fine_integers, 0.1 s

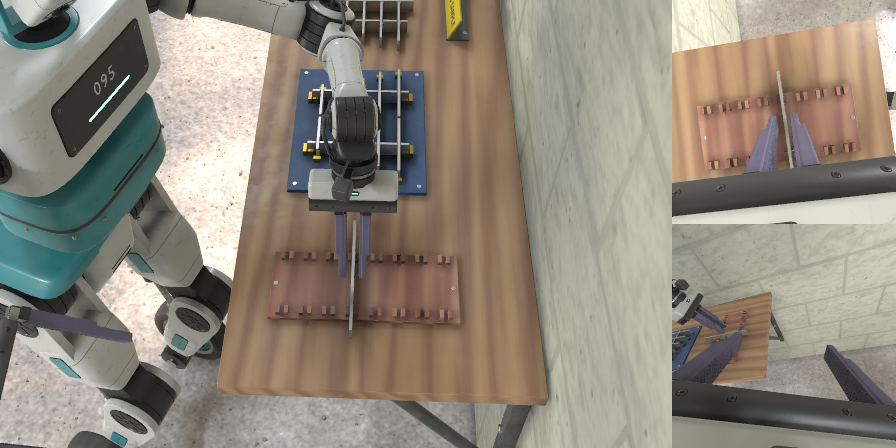R 360 -360 1076, 72 42 -55, 24 -89 -38, 128. L 501 34 893, 11 -29 -95, -94 -35 0, 20. Base. Camera 781 -628 1921, -26 56 -79, 92 40 -2
35961,-36020,107648,-24238,-762,-11443,12800,50130,3432,89314,24149,-16758,3811,1953,0,0,0

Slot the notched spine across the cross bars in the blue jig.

35960,-36037,107669,-24237,-761,-11443,12800,50129,3433,88113,24142,-16755,3826,1953,-1,-1,0
